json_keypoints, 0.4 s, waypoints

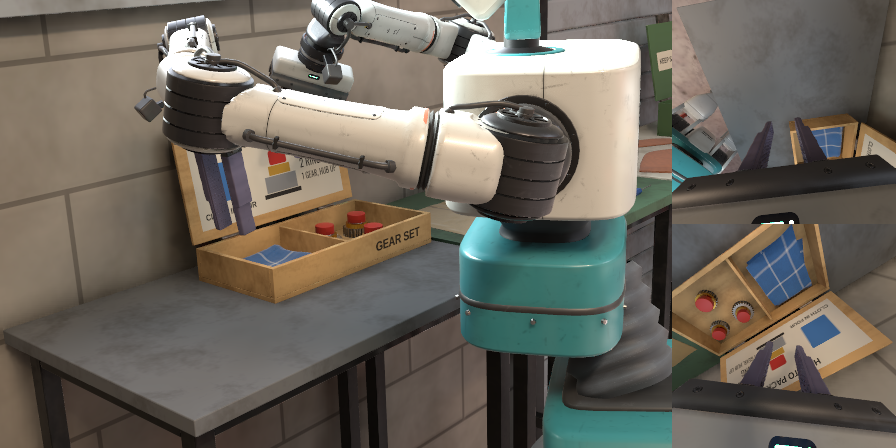R 503 -305 202, 47 -21 -86, 82 46 34, 41. L 473 -15 148, -8 -16 -98, 90 -44 0, 40. Base. Camera -60 1127 486, 31 -91 -27, -95 -30 -5
{"right": {"points": [446.0, -279.4, 304.7, 477.5, -318.6, 191.5, 527.8, -290.6, 212.4]}, "left": {"points": [482.1, 3.6, 266.3, 499.7, -28.5, 148.0, 445.4, -2.1, 148.2]}, "base": [0.0, 0.0, 0.000]}

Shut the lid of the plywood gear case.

{"right": {"points": [458.7, -295.0, 356.1, 491.4, -372.6, 253.8, 558.9, -284.2, 270.0]}, "left": {"points": [482.2, 3.7, 266.0, 499.8, -28.3, 147.8, 445.5, -1.9, 148.0]}}
